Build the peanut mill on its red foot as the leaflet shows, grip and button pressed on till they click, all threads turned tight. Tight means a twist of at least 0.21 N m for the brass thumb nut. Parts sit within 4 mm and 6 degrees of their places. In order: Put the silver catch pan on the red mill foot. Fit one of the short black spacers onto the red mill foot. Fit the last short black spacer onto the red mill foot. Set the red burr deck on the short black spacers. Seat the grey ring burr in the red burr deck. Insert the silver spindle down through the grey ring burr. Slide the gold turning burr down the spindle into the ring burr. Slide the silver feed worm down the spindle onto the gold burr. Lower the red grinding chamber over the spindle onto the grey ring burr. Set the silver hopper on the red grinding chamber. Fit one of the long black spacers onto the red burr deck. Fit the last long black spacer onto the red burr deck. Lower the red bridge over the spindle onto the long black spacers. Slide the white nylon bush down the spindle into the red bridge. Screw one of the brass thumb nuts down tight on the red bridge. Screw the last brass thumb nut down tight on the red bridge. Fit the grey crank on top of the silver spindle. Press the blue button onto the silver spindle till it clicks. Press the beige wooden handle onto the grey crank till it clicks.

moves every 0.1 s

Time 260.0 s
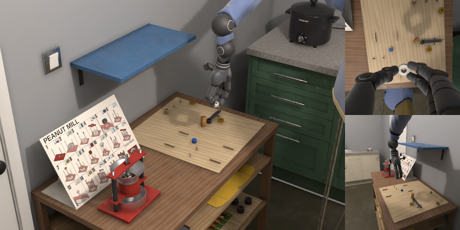C530 R543779751488599510563499577019t500479676i515521678m485521678e615650821

R482491437500483499500e443494477
R479491438499483498500
R475491440499483498500
R471492442499482497500
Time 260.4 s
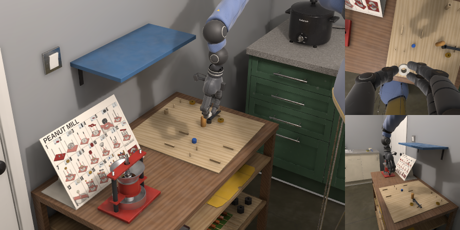C530 R535776727488599507544498590019t500479676i515521678m485521678e588648808

R469492444499482497500e447494463
R466492445499483497500e450493461
R463491447499483497500e454495460
R460492450499484497500e459497461
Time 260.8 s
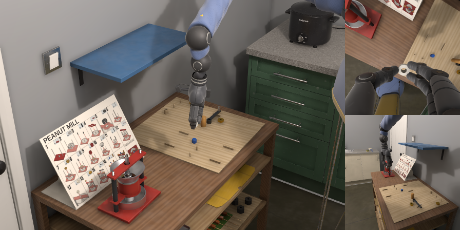C530 R519774703492600504518497598019t500479676i515521678m485521678e564645789

R458492452498484497500e463497461
R457492454498484497500e465496459
R454491455499484498500
R453491456500484498500
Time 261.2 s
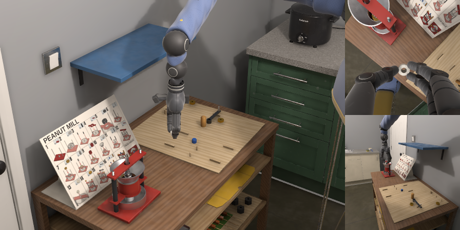C530 R497771680497600501490499600019t500479676i515521678m485521678e548642769

R452491457499484498500
R451492460499484499500
R451492462500485500500
R454492465500485500500e477495450
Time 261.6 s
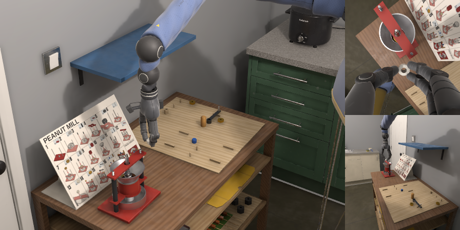C530 R475768662501600500467500594019t500479676i515521678m485521678e535641746

R459493470500486500500
R469496479500490501500
R480500486500495502500
R491500494500498502500
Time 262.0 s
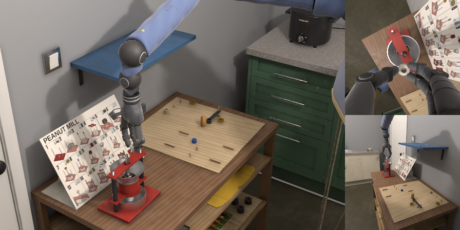C530 R463767654501600500455500589019t500479676i515521678m485521678e529640730

hold
hold
hold
R494500494
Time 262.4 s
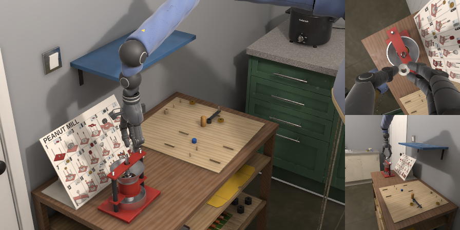C530 R462767654500600500454500589019t500479676i515521678m485521678e529640730

R488502491502500500500
R487504490
R490503492502500501500
R495501496
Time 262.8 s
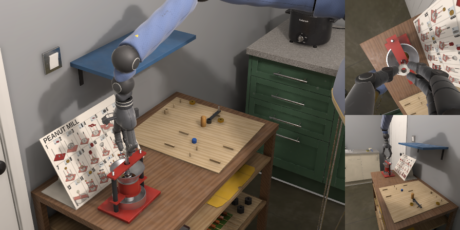C530 R457769650500600502454498589019t500479676i515521678m485521678e527641722

Ri500492497
hold
hold
hold
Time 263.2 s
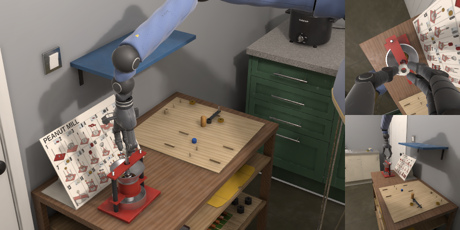C530 R457769651499600502454498589019t500479676i515520677m485521678e527641721

R501499499
R501500499t500507498i500494498m500494498
R501501500t500505499i500495499m500495499
R501502500
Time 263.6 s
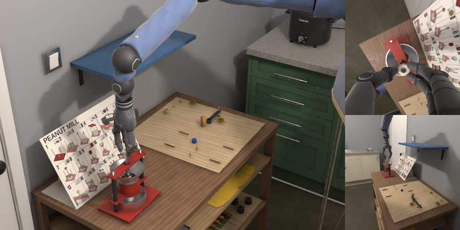C530 R456770651499600502454497589020t500478677i515520678m485521678e527641721

R501502499t500506498
R502502499
R502501499
R501501499
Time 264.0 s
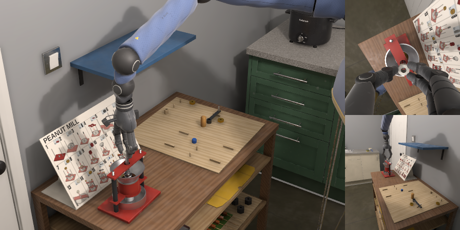C530 R457771651499600502454498589020t500478677i515520678m485521678e527642721

R501503498
R501504498
R501503499
R501502499
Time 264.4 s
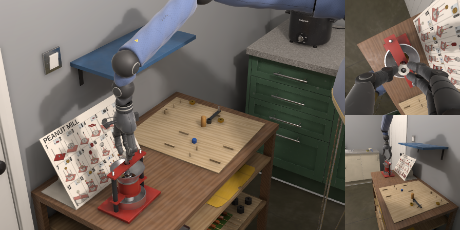C530 R456773651499600502454497589020t500478677i515520678m485521678e526644721

R502501499
R502501499
R501503499
R501504499
